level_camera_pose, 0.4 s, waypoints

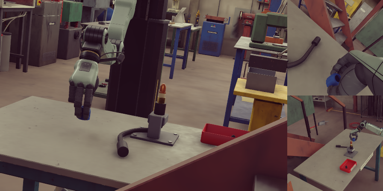R -136 396 1445, -1 100 -1, -12 -1 -99, 28, tips 20 32 149, 31 79 150, 8 79 149, -13 48 73. Camera 458, 3 21 98, 99 -13 0
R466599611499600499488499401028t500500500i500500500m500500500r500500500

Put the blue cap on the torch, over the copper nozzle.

R476585613500600500517500402013t503528492i498485496m499488496r500502495
